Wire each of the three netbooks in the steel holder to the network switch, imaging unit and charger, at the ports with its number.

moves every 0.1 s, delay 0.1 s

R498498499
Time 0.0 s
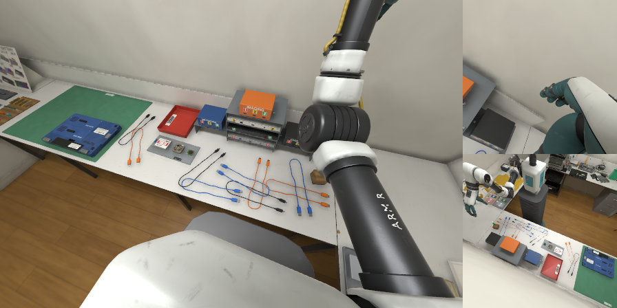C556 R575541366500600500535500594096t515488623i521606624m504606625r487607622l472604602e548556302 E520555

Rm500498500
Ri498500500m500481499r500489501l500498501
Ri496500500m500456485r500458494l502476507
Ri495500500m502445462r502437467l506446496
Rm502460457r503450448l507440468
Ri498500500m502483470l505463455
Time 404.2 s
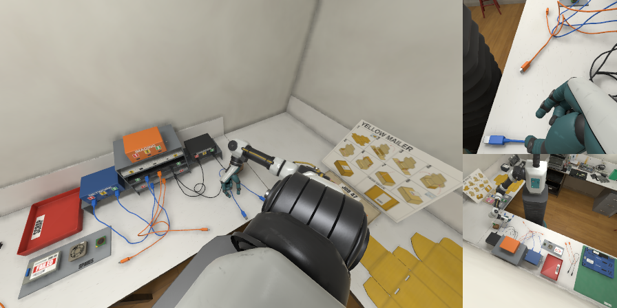C548 R503667335530578444406514469015t515525625i515568625m507543574r490540566l478539560e562608314 E450548

R512509488496487508500
R509510490496490506500
R506511492497494504500
R504511494499496502500
R502506496500498501500
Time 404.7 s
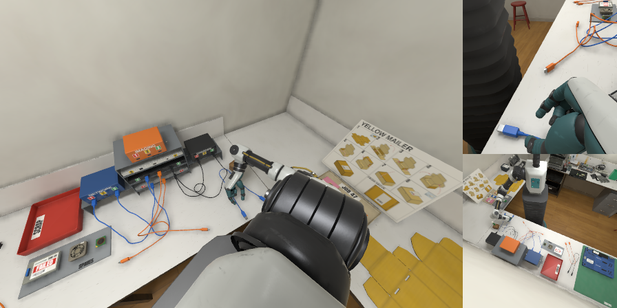C548 R508673330531578445412501452015t515525625i515568625m507543574r490540566l478539560e560612311 E450548

hold
R499499499
hold
R500500498
R503504493
R507509486500499500500
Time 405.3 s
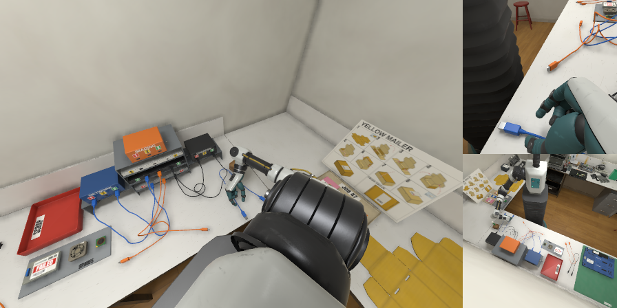C548 R509674329531578445413500451015t515525625i515568625m507543574r490540566l478539560e559613310 E450548

R508512481
R508512481500498500500
R507511485
R505511489
R502509494
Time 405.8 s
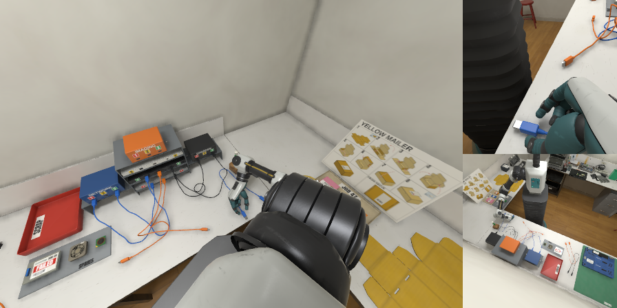C548 R513682321532578446414500449015t515525625i515568625m507543574r490540566l478539560e563615305 E450548

R500506496
R499502499
hold
R500500499
hold
Rt499505500i500495500
hold
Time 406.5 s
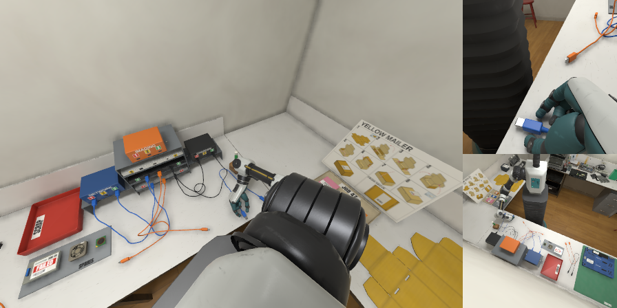C548 R514683320532578446414500449015t516526625i515568625m507543574r490540566l478539560e562616304 E450548

Rt499506500i500495500
Rt499506500i501495500
Rt499506500i501495500
Rt498506499i500494500
Rt498507499i500495500
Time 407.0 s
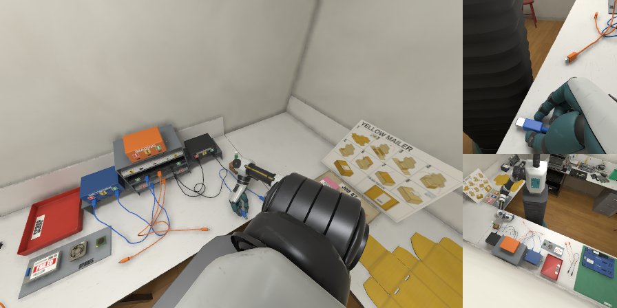C548 R514683320532578446414500449005t517532625i516562626m507543574r490540566l478539560e562616304 E450548

Rt498505499i500497499
Rt499510497i501492497m500500499r500500498l501500499
Rt500515495i502487495m500500497r500500497l501500497
Rt500516494i502486494r500500497
R499497499i503485495m500500497r500500497l501500497
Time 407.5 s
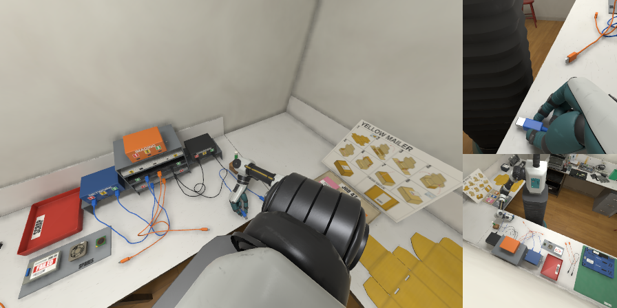C548 R514683320532578446414500449002t517534625i516560626m507543573r490540564l479539558e562616304 E450548

R499494499m500500497r500500497
Rt500513496i502487496m500500497r500500497l500500498
Rt500508498i500491497m500500497r500500497l500500498
R499498500t500506498i500492497m500500497l500500498
Rt501507498i501492498m500500497r500501498l500501498
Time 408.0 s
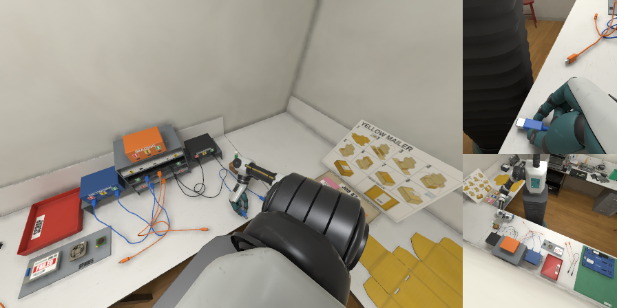C548 R514682320532578446414500449002t516535624i516560626m507544568r490540560l479539555e563615304 E450548

Rm500501498
Rt501508498i501493498r499502499l500501499
R500496499t501511497i502490497m500501499l500501499
R501491497499500499500t501512496i502489496m500500499r500501499
R502481493497499497500m500500498r500501499l500501499
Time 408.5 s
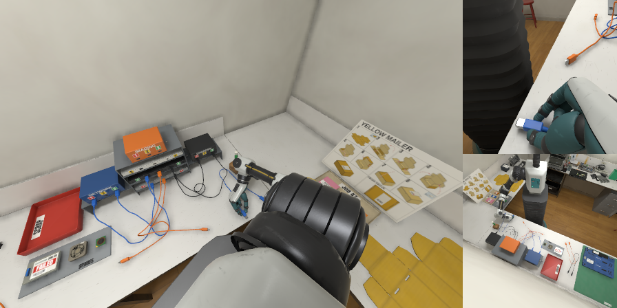C548 R514682320532578446414500449003t516534625i516560626m507545565r490542558l478541552e563615304 E450548

R503469489494498495500r500501498
R503460487493498494500t501511497
R502456487492498494500t501514496i502486495
R500456488492498494500t502516495i503484494
R498456490492497494500t502518494i503482494
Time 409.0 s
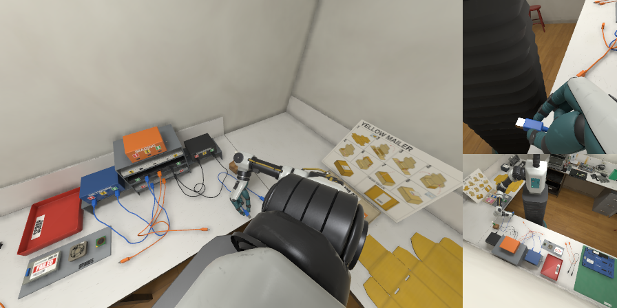C548 R516666315539570440416502446002t516535624i516560625m507545563r490543556l478542551e571606309 E450548

R495455491492497494500t502520493i503480492
R493455493493498494500t502522492i503478491
R492455495493499494500t503523491i504477490
R491455497493499495500
R490456499494499495500
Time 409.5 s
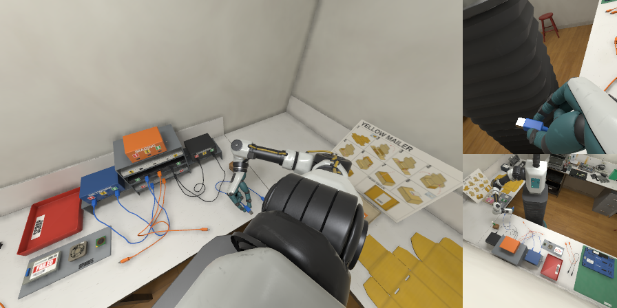C548 R514641310549556434418503442001t516535624i519559626m507545563r490543556l478542551e573592320 E450548

R489455500495499495500t503519493i498480491l500500499
R489455501495499494500t506521492i497478490
R489456501495500495500t507523491i499477489r500501500
R488456502495501495500t507523491i502477490
R488456502495501495500
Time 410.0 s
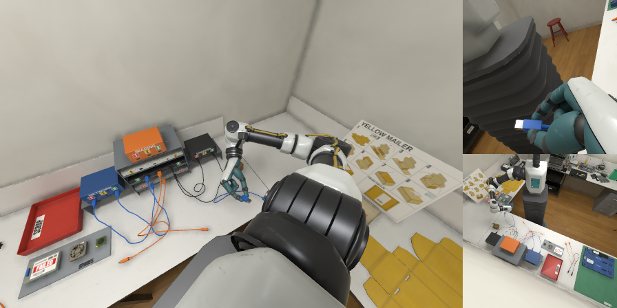C548 R509619311554546430419505441001t516535624i519559626m507545563r490543556l478542550e571584327 E450548

R487456502496501496500
R485456502497502496500t501524491i504479491
R484456502497503497500
R484457501497503497500
R484457501498504498500
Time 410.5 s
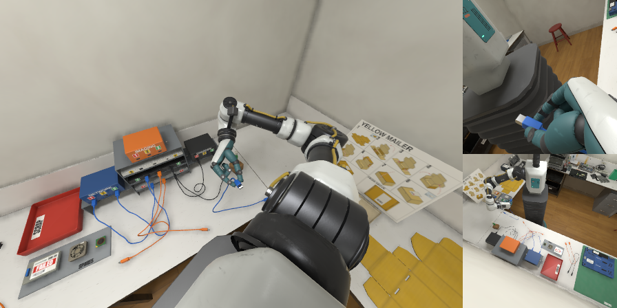C548 R503598312555539426418507443001t520535625i516559625m507545563r490543556l478542550e568580331 E450548

R483457500499505498500
R482458500499506498500t499523491i504477490
R482458499499506499500
R481458498500507500500
R480458496500509501500
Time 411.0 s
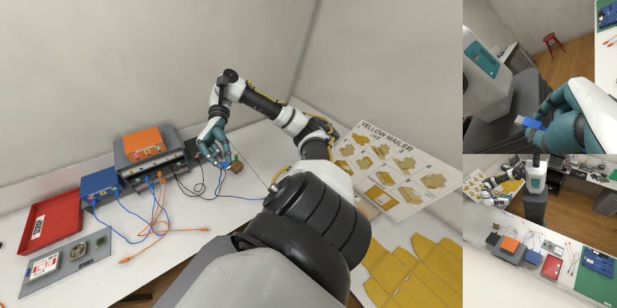C548 R494577312550536421414509450001t518536625i519559626m507545563r490543556l478542550e562578335 E450548

R479458495501511502500
R479459494501512502500t504522491
R479460494502513502500
R478461493502514503500
R477463493502515503500t505523491
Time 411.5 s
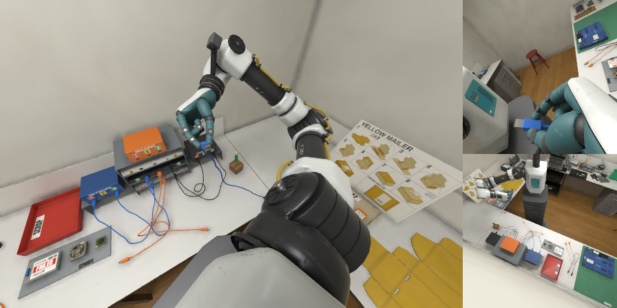C548 R484556310533540414406507467001t516536625i520559626m507545563r490543556l478542550e558573339 E450548

R476465493502515504500
R478468494503514504500
R481473494503511503500
R485479495502509502500t506523491
R488484496501507501500
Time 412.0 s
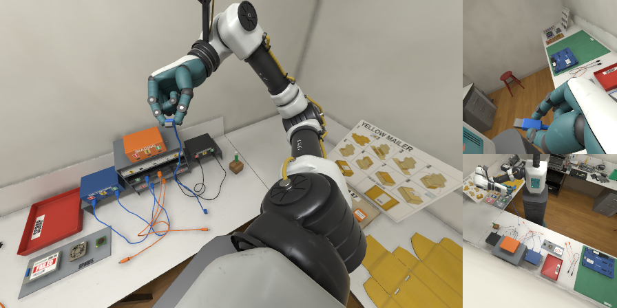C548 R472540307509546412400502490001t517535625i520559626m507545563r490543556l478542550e552570342 E450548

R493490498500504501500t505520492i499480491
Rt503513496i498486495m500501499
Rt500511497i499489497
R499498498t498511497i502490497
hold
